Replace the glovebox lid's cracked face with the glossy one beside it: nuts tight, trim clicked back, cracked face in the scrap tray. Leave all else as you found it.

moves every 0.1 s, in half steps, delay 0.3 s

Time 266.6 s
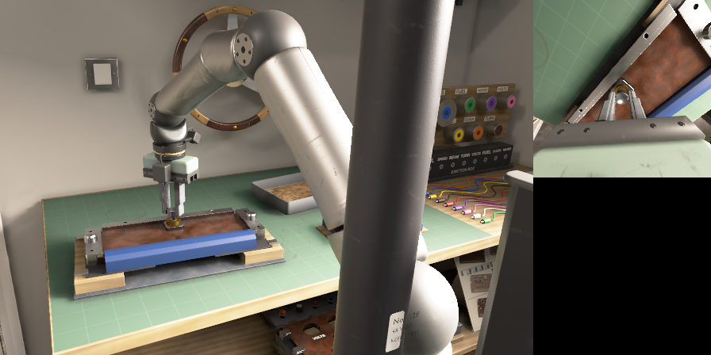C519 R451601483500600500593500464023e502507417

hold
hold
R500500500
hold
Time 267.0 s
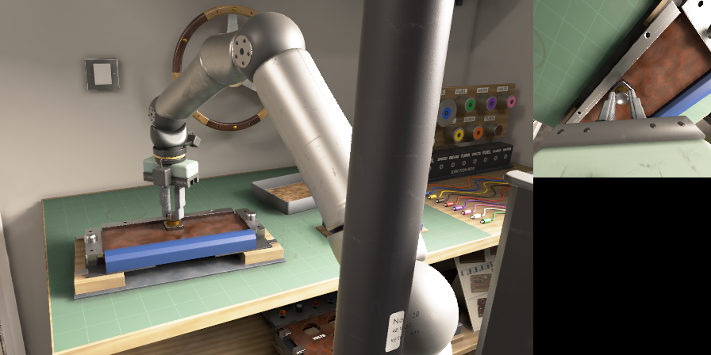C519 R451602483500600500593500463023e502508417

R500502500
R500506500
R500510500
R500514500
R500520500498500500500
R500526500
R500528500
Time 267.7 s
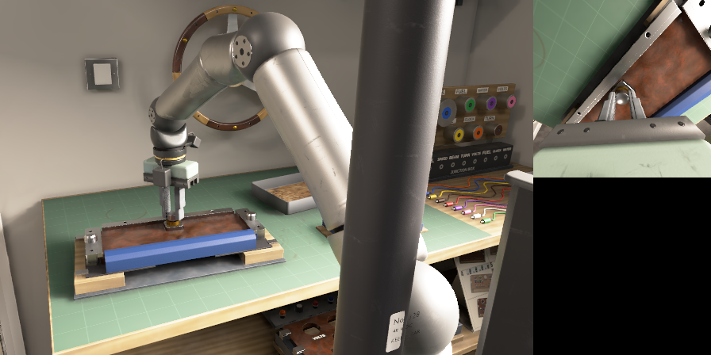C519 R451603483500600501593500463023e502508417

R500530500
hold
hold
R500520500
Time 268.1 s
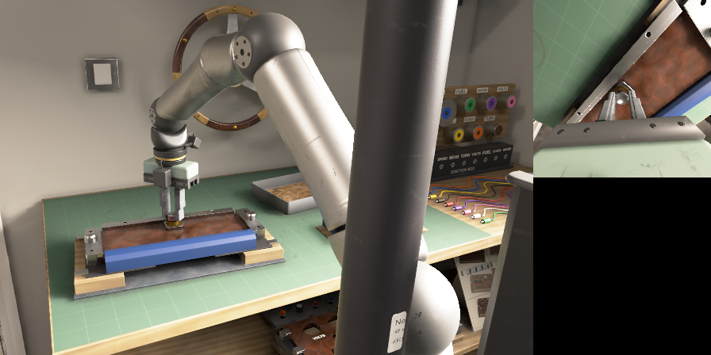C519 R451603483500600500593500463023e502508418

R500512500
R500508500
R500502500
R500500500
R500500500500500500515
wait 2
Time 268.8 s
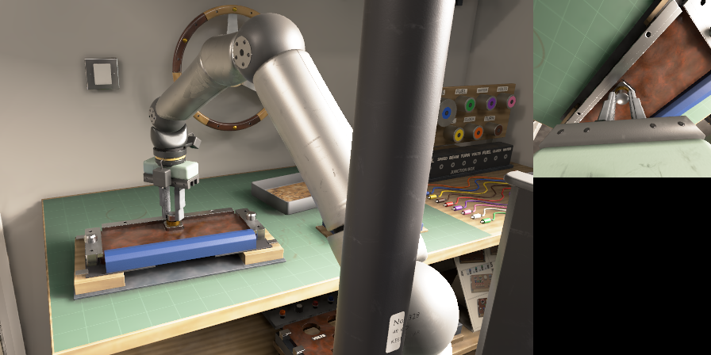C519 R451603483500600500593500463023e502508417

hold
R500496500
R500484500
R500468500
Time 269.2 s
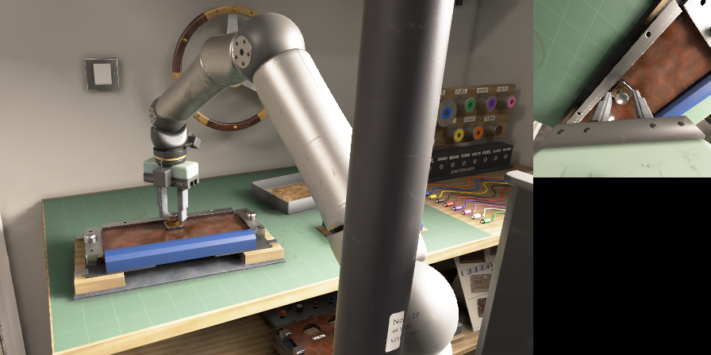C519 R451603483500600500593500463038e502508417

R502444498
R505424495
R511412486
R517412477
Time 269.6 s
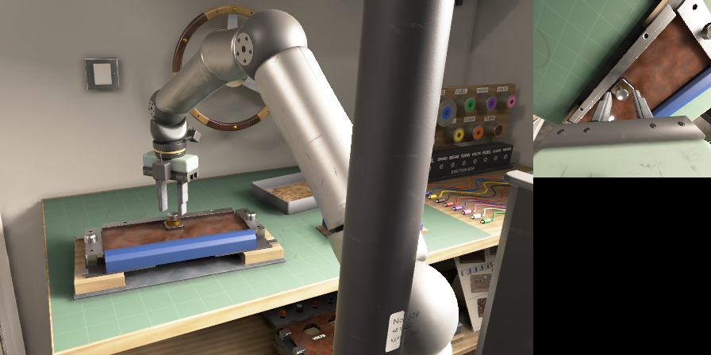C519 R451598483500600500593500463038e502507417

R524430466
R529454462
R524480468
R515498481
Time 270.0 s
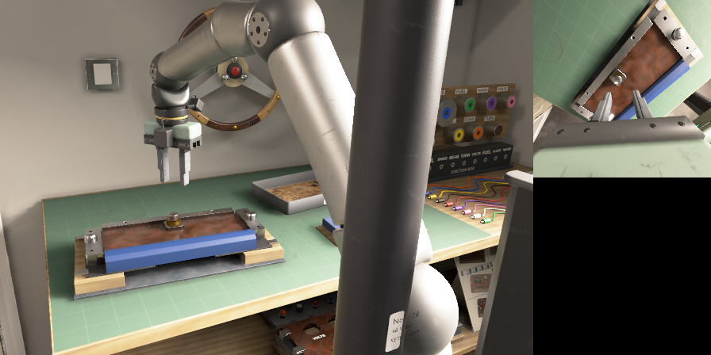C519 R454579480500600500593501463038e507501411

R506504491
R503502497
hold
hold
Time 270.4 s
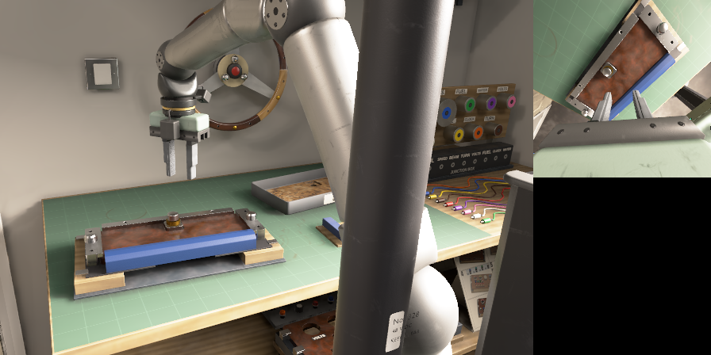C519 R459575474500600500593500463038e513496404

hold
hold
hold
hold
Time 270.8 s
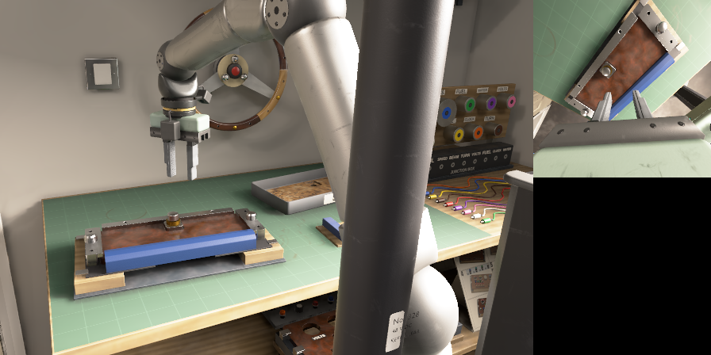C519 R459575473500600500593500463038e513495404

hold
hold
hold
hold
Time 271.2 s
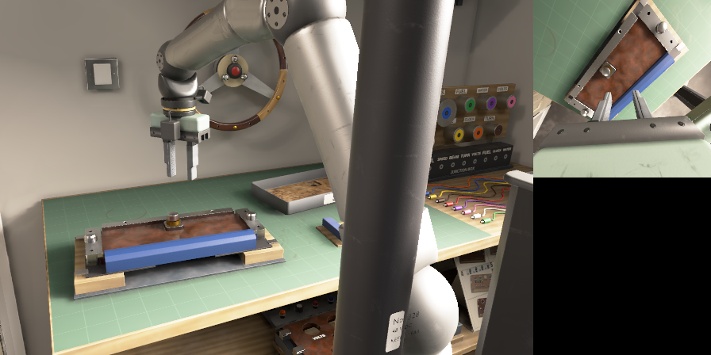C519 R459575473500600500593500463038e513495404

done
